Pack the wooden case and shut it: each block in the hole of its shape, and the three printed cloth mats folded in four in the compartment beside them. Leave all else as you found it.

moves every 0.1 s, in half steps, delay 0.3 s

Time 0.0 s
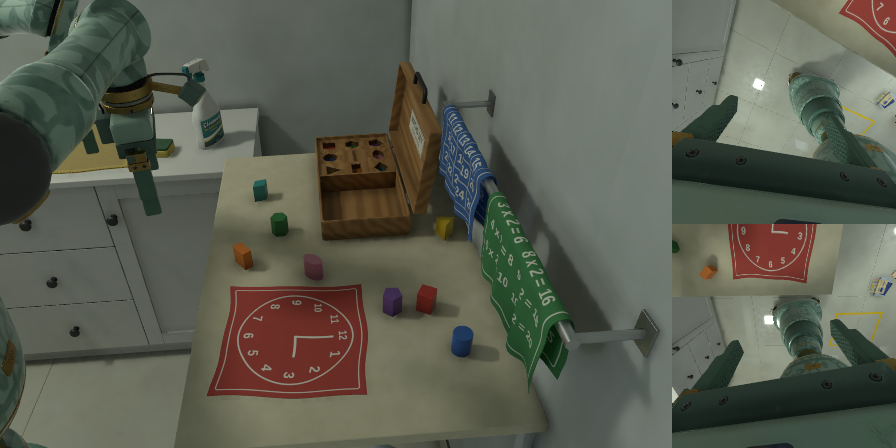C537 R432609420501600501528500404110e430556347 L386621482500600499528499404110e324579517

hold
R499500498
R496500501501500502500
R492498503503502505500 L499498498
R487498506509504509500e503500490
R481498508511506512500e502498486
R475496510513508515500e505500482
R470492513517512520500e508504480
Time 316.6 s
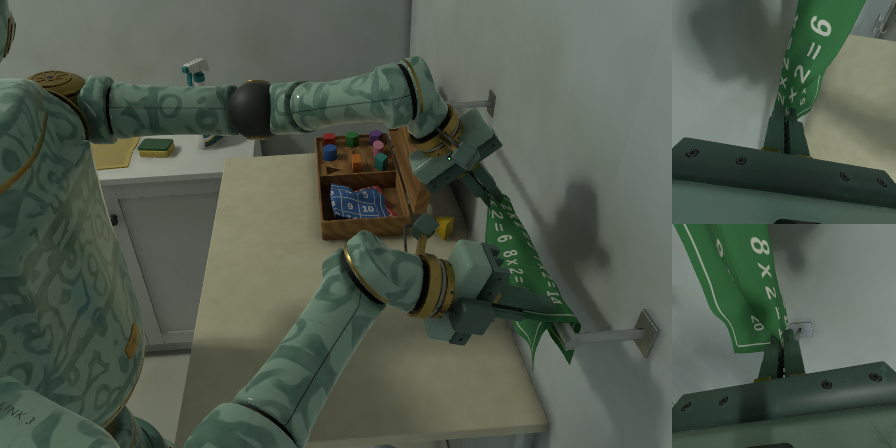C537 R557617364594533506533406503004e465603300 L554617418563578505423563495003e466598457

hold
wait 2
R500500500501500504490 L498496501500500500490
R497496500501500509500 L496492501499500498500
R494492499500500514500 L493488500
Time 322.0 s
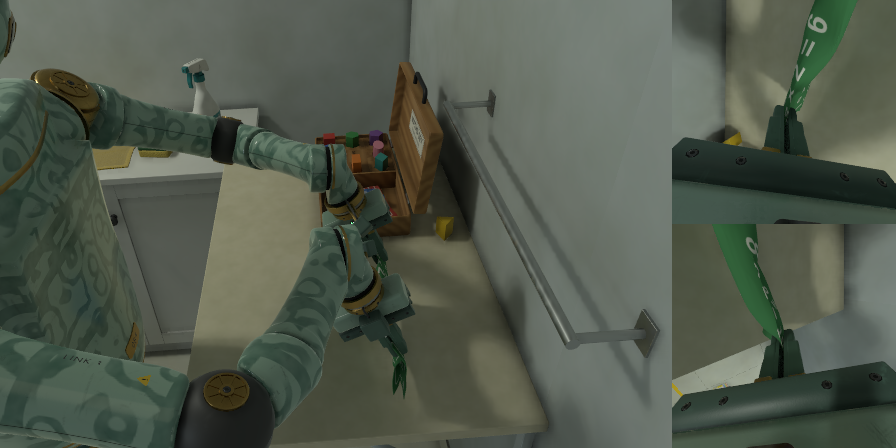C537 R520669394542591503590458507003e472611325 L516670448542591503410542494003e443633497

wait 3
R496504501 L496502501
R492508499502502499500 L493506500
R487512499500500497500 L488514501500500497500
R484516499500500497500e498504494 L484518502
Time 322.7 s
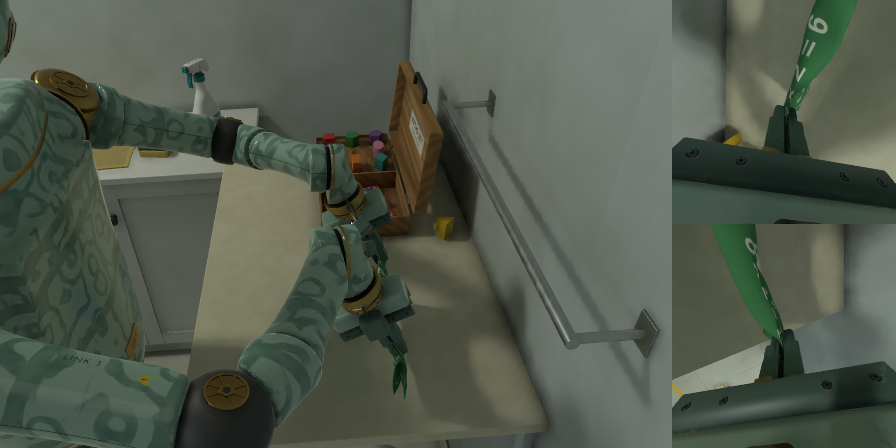C537 R520669394542591503590458507003e472611325 L516669448542590503410543494003e443632497

R479522498499500496500e498506494 L478524501500500497500
R478524496499500496500 L478526501499500496500
R476526497501500494500 L476528500500500493500
R474524498501500494500 L476526500500500493500
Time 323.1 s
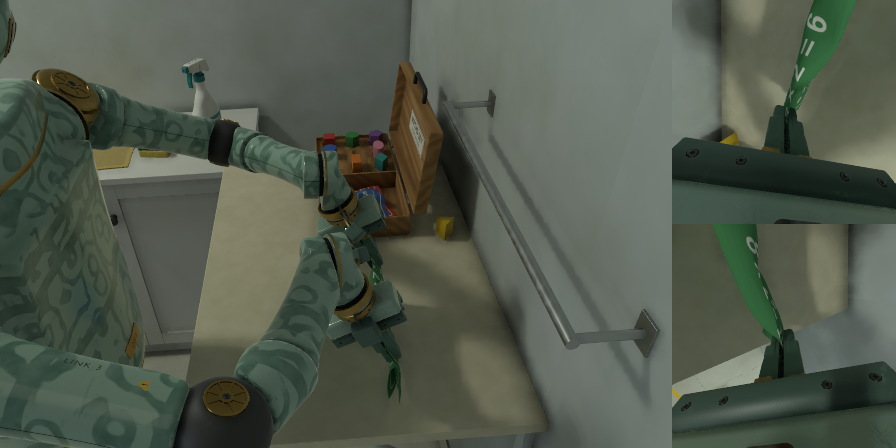C537 R517673394544590503589456506003e471612324 L514673448544590503410544494003e441634498

R474522498500500493500 L476522500500500493500
R474520498500500493500 L476520500500498493500
R474518498501500492500 L473520500501498492500
R473518497501500492500 L473518497501500492500
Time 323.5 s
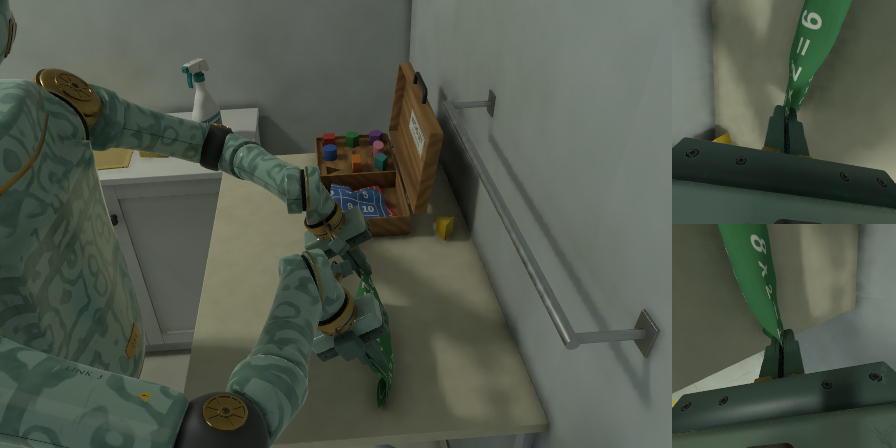C537 R512678393548587503587452506003e470615322 L508679448548587503413548494003e436638500

R473518497500500490500 L474518498501500492500
R473518497499500491500 L473518500501500492500
R473518500500500493500 L473518500500500490500
R473518500501500492500 L474518498500500490500
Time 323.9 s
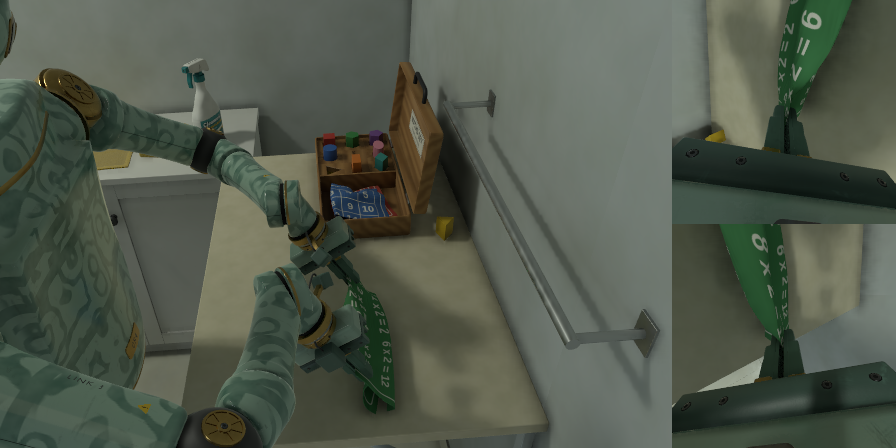C537 R507683393554584504584446506003e469619321 L503683448554584504416554494003e430641502

R474518498500500490500 L474518498500500490500
R476516497500500490500 L474518498500500490500
R474518498500500490500 L476516497500500490500
R477518499500500490500 L480516499500500490500
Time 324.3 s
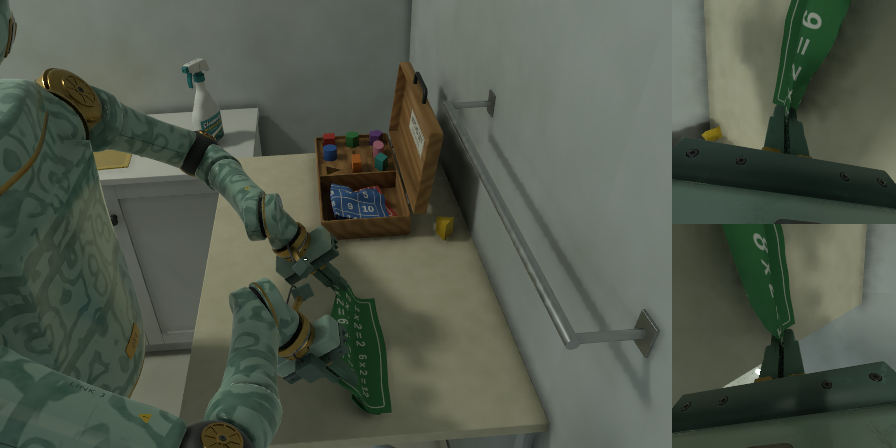C537 R501687393559580504580440506003e467623320 L497687448560580504420560494003e425644504

R479516498500500490500 L480518499500500490500
R479516498500500490500 L479518498502500489500
R479518498502500489500 L477518499502500489500
R477518499502500489500e490520507 L478516501500498490500
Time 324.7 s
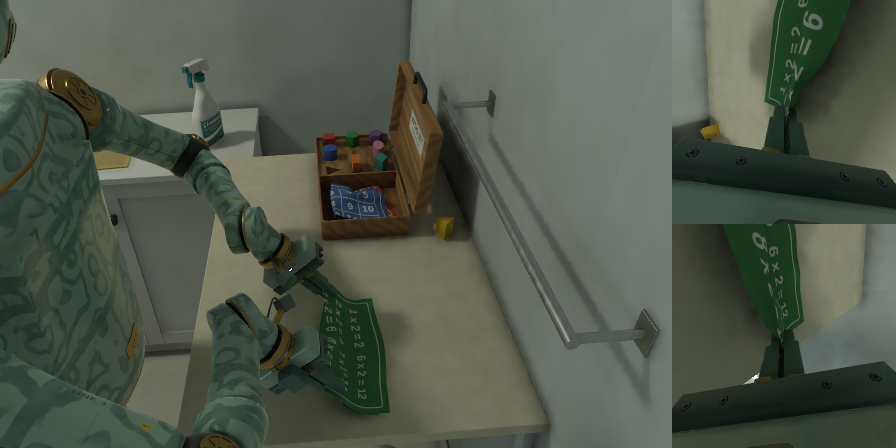C537 R496691392565575505575434506003e465628320 L492691447566575504425566495003e419646506

R477516499500500490500 L480516499500500490500
R480516499500500490500 L480516499502500489500
R482516498500500490500 L482516498500500490500
R484512499501500492500 L484514499500500493500
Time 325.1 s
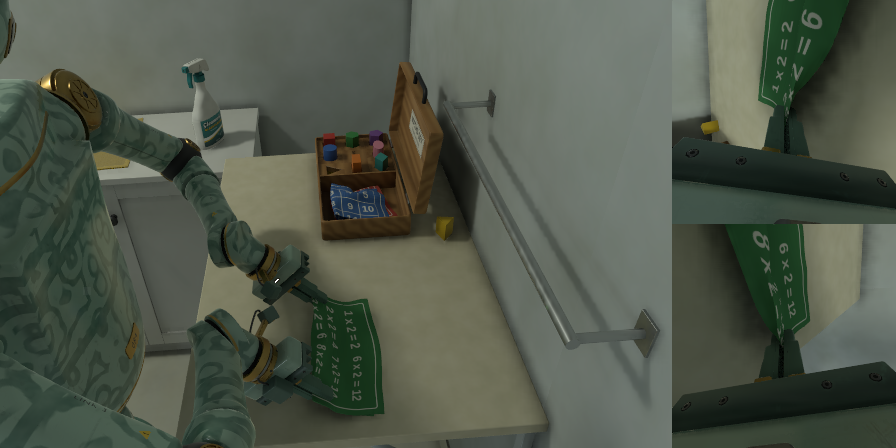C537 R491695392571570505570428505003e462633321 L488695447571570505430571495003e414648506

R487508499501500494500 L488510501501500494500
R493506500499500496500 L493504500
L496502501500500497500
hold
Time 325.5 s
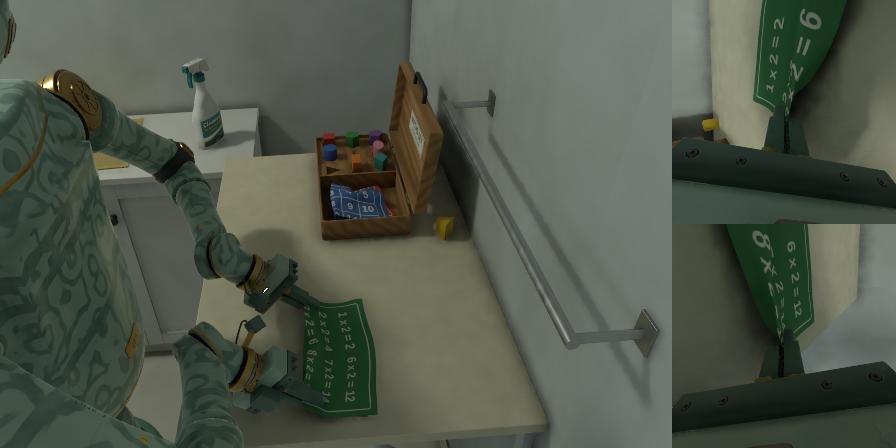C537 R488698392576565506565424504003e460638321 L484698447576565505435576496003e410650506

hold
hold
hold
hold
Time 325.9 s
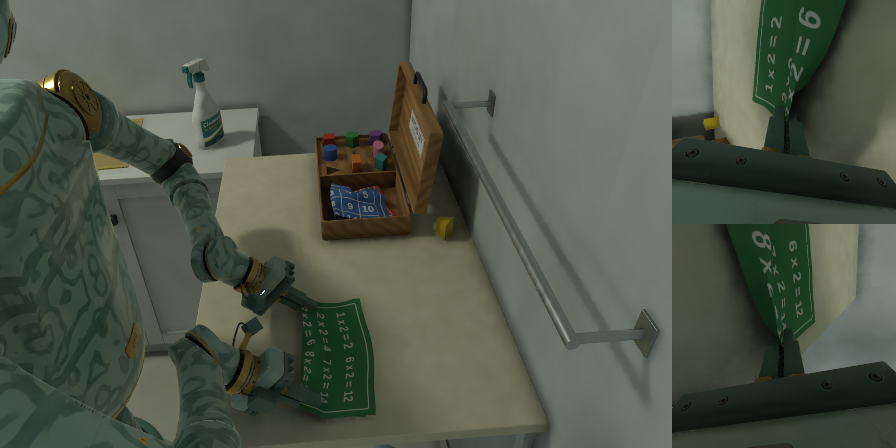C537 R487698392577564506564423505003e459639322 L483699447577564505436577496003e409650506

R499498498500500500510 L499498498500500500510
R497498500500500500505 L499496498500500500505
R497498500 L497496500500500500507
R496496498500500500504 L496498501
R494496495500500503510 L493498505498500501504
R492496489 L491496511500500503500
R491496480501500504500 L487496519501500504500
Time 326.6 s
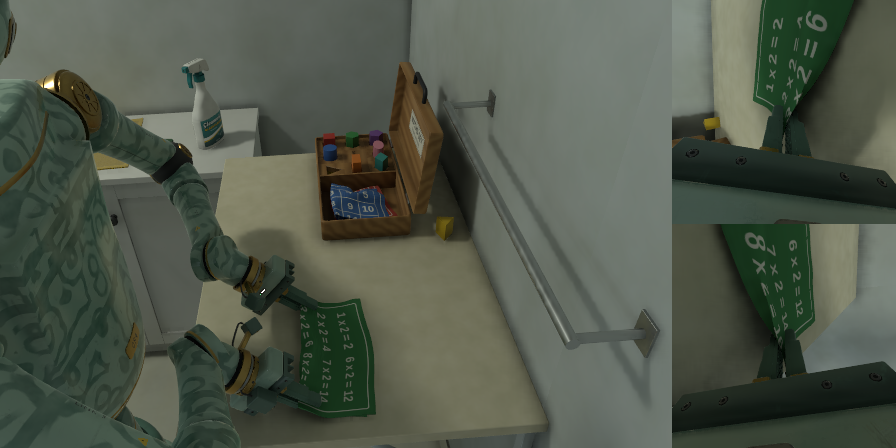C537 R487698392577564506564423505006e459639322 L483699446576564505436577496011e409650506

R485496472500500507500 L481496525500500507500
R485494469499502508500e500486473 L481494528500500510500
R487490470500504510500 L484490529498502511500
R493482476500506514507 L490482524500506514507
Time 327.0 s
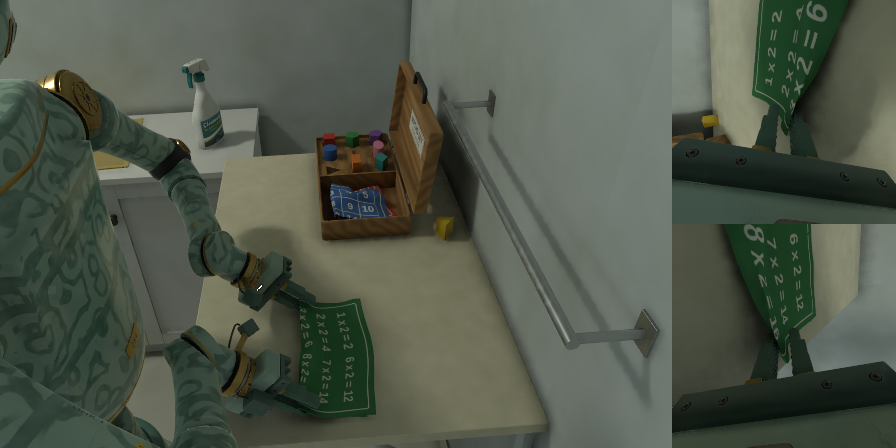C537 R485698389575566506566425505016e459638319 L481698449575566505434575496015e407649509

R499472481499510520500 L496474515501510519500
R503466490501514522511 L503466508501514522506
R504462499502518523500 L511460502502518523500
R505462507503520522505 L515462494502522523505
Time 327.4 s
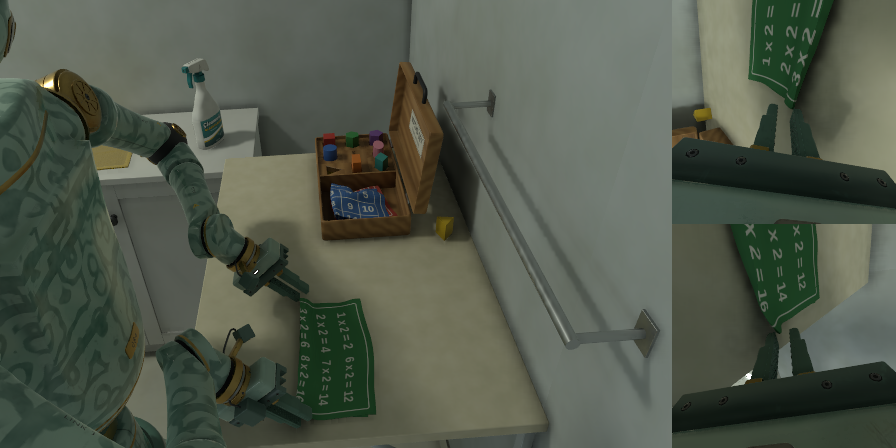C537 R482695383569572504572431503017e459635312 L477696455569572503428569497022e406642515

R502470510507524520500 L518468487503524522500
R499478513511526516504 L520478486507526520503
R496484515512526514500 L522484482507528517500
R495488518512528511504 L524486478506530515503
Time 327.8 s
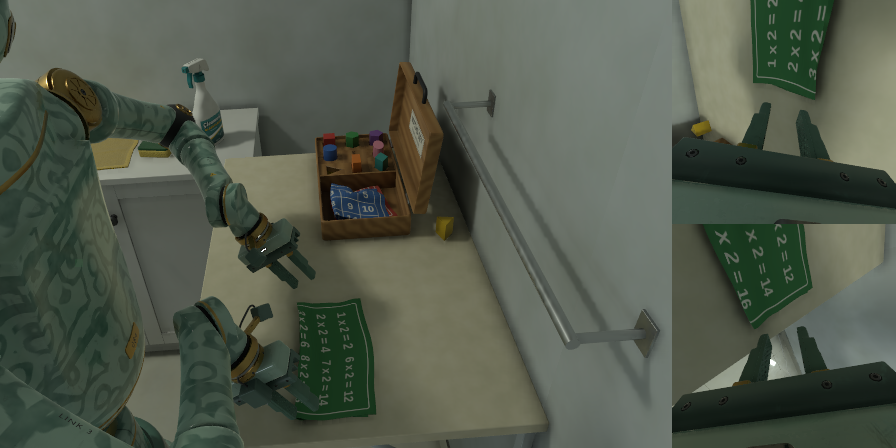C537 R483687382556583497583444492033e461631312 L479688455556583496418556508033e412634519

R494488519512528511500 L525486480506530515500
R494488519514528512504 L523488481506530515503
R494488519514528512500 L523488481508530514500
R493488517514528512504 L522486479508530514503
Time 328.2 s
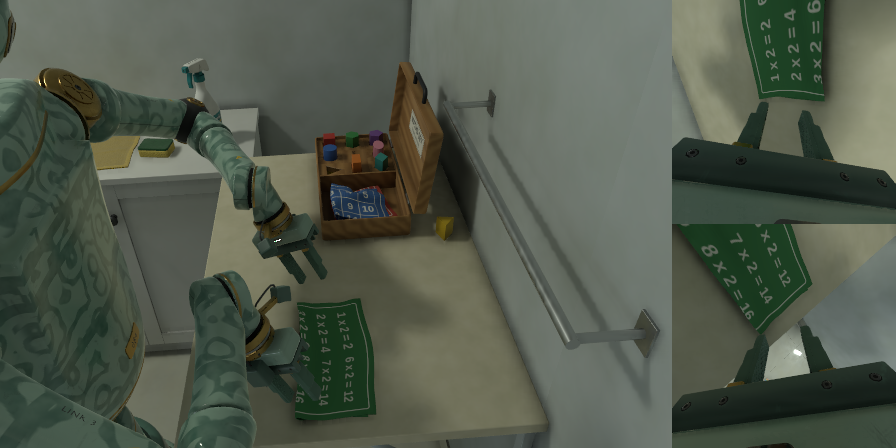C537 R483684385545589494584455471041e463630316 L485684452542590490414543528039e421631517

R494488519514528512500 L523486481508530514500
R494490519512528511503 L523486481508528514503
R495490521512528511500 L522488479508528514500
R496492522514528510500 L521490478506530513500
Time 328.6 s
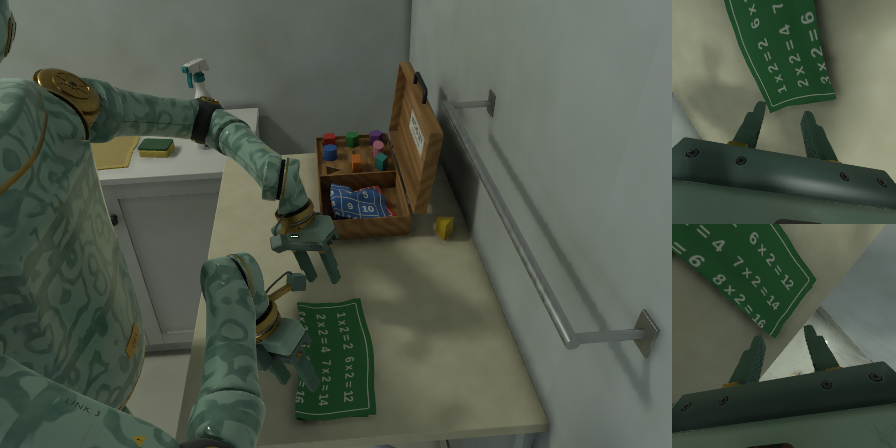C537 R481681389536593495579467449049e464629319 L490681448529595487419531549045e430629512

R498494528513528508500 L519494475507532510500
R499500533511528505500 L516498471507532507500
R501504536510530500500 L517504469508530504500
R503506539510530500503 L515508465508532504500
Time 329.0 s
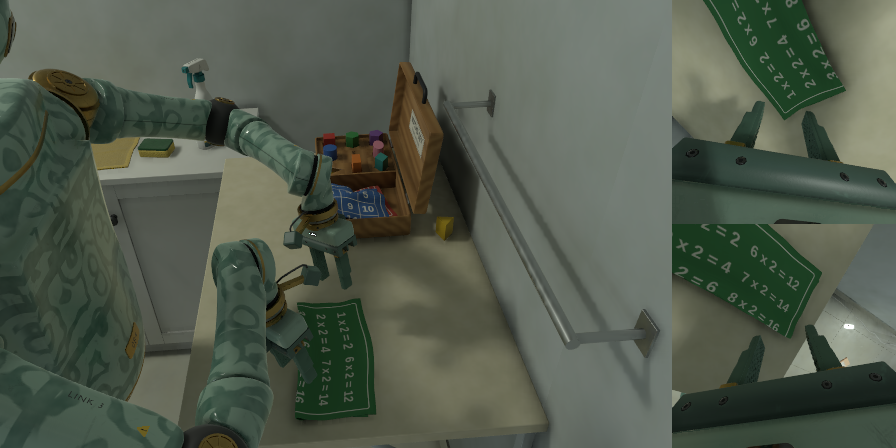C537 R480679394527596498568479430052e465628323 L495679443515598487429520568048e440627505

R503506539510530500500 L514508464507532503500
R504508541509530499500 L514508464507532503500
R504508541509530499500 L514510464508532501500
R504508541509530499500 L515508465508532501500
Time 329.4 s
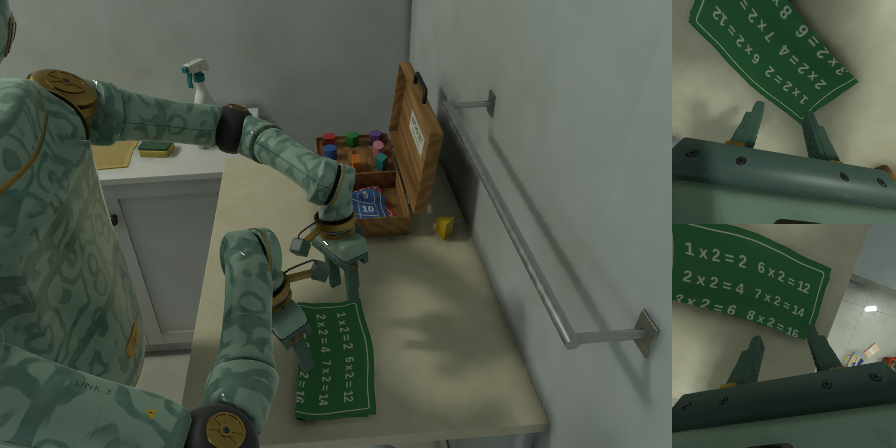C537 R481680402524597500551487415055e466629330 L499680437507599490448512584048e448626495

R504508541509532499500 L515508465507532503500
R502508538509530499500 L513508466507530503500
R501506533509524499500 L511508470506526501500
R501504526507518500500 L508504477506520501500
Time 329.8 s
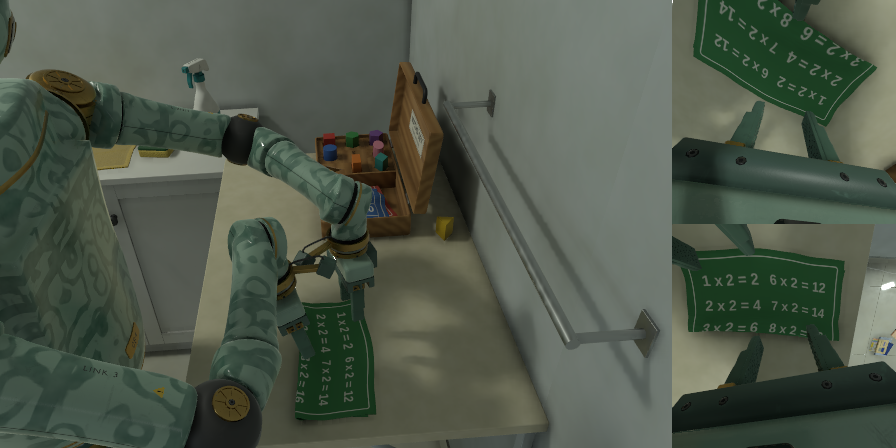C537 R482682411525597500529493405055e465630338 L503682429503600495470506595048e453627485

R501502519504512499500 L506502484503514500500
R501500509503508498500 L503502490502508499500
hold
R498500501 L500498500500500500500
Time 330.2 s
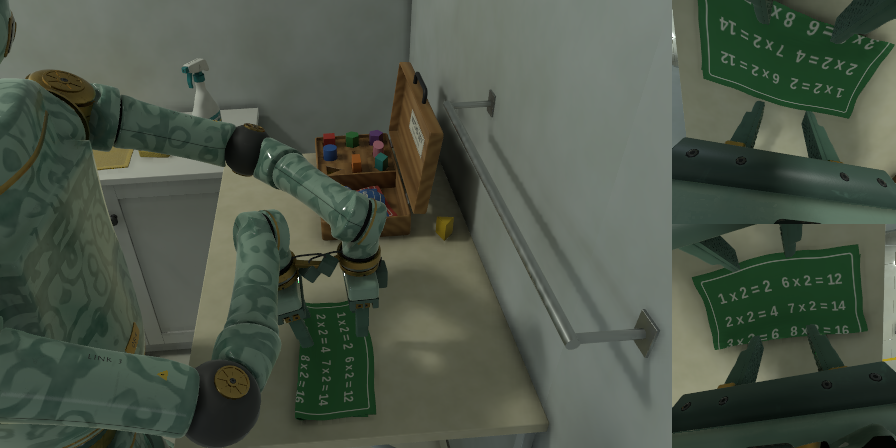C537 R482684418525597501510498401055e464631345 L505684422500600499489501599048e457627475

hold
hold
R499502498 L498504501
R500508497 L498510501
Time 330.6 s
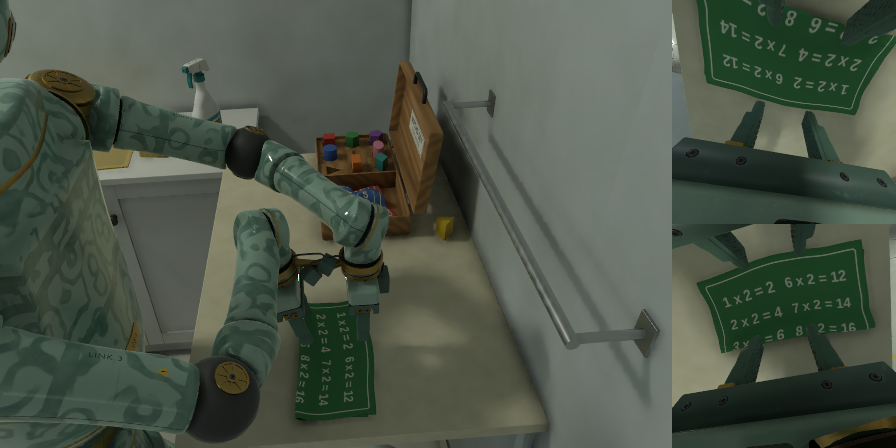C537 R483684420526596502507500400055e464632346 L506684421500600500493500600048e457627474

R500516497 L498518501
R500524497500498500497 L497524500
R499530496 L496530501500498500500
R499534496500498500500 L496534501
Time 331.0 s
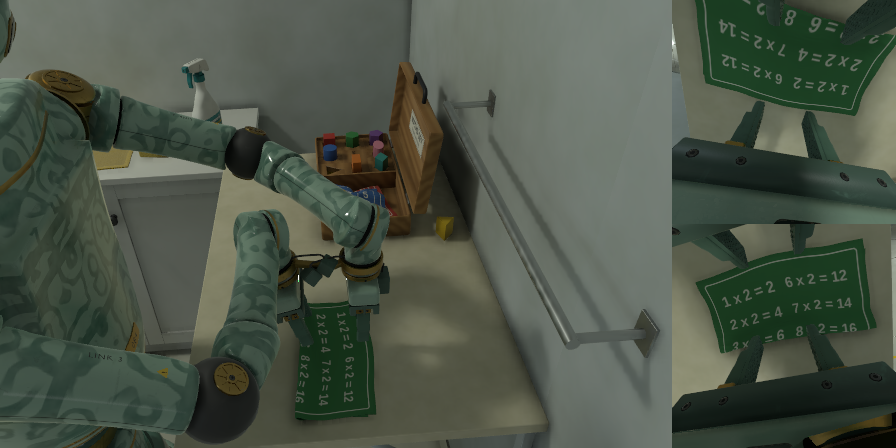C537 R483685420526596502507500400055e463632346 L506685421500600500493500600048e457627474

R499536496 L496536501500498500500
R499534496500498500500 L496536501500498500500
R499530496 L497530502
R500526497500498500497 L497526502499498498500
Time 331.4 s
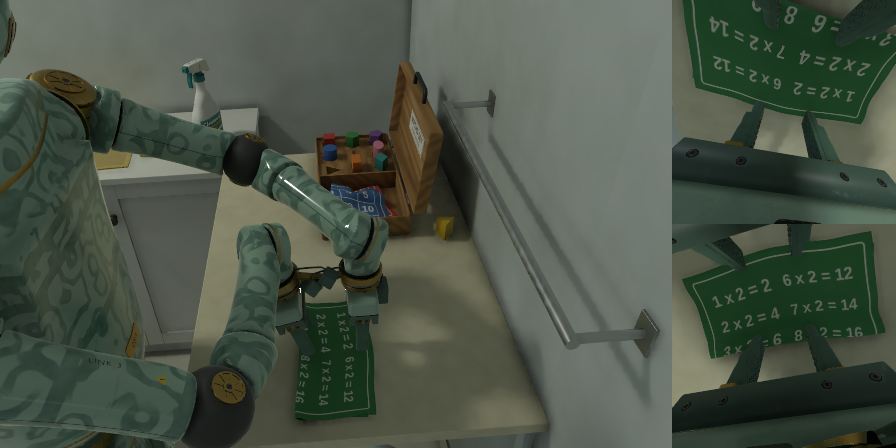C537 R483691419526597502508500400052e461635346 L505692422500600500492500600048e456630473

R500520500 L498520501
R497514500 L500514500
R499510498 L499510498
R499510498 L499508498
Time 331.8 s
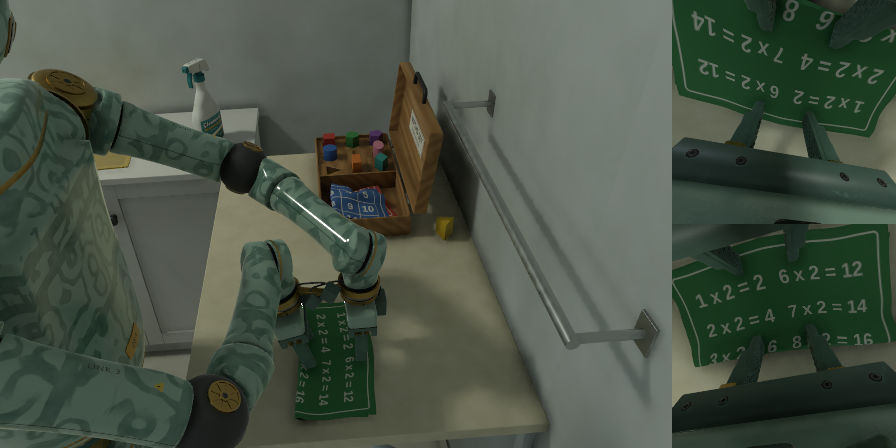C537 R483698418526597502510499400049e460638345 L505699422500600500491500600048e454634472

hold
R498506501 L498504501
hold
hold
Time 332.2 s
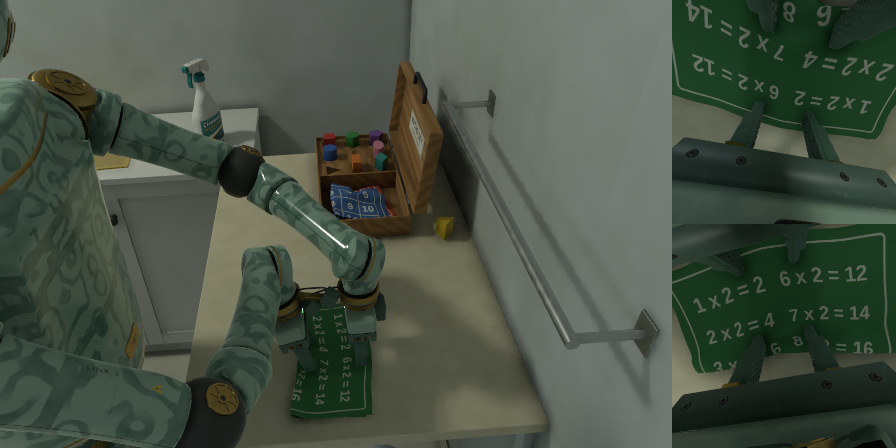C537 R483700418526597502510500400049e459639345 L505702422500600500491500600048e453635471

hold
R500506500500500500494 L500504500500500500495
hold
hold
hold
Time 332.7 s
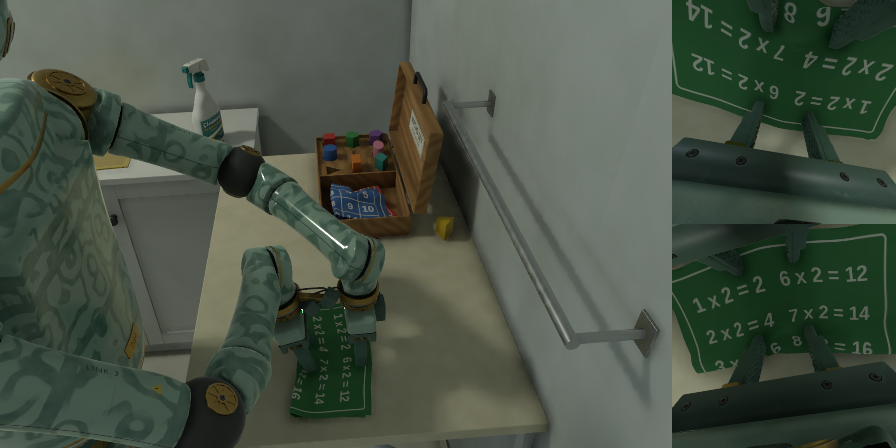C537 R483700418526596502510500400049e459639345 L505702422500600500491500600047e453635471

R499506498501500502495 L498504501498500501495
hold
hold
R500506500498500501494 L500504500500500500495
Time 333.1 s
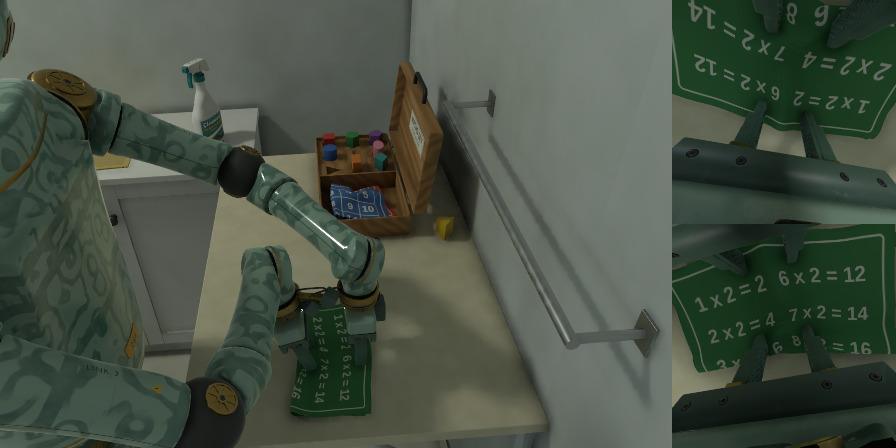C537 R483700418526596502510500400040e459639345 L505702422500600500491500600039e453635471

hold
hold
R499506498500500500494 L500504500498500501494
hold
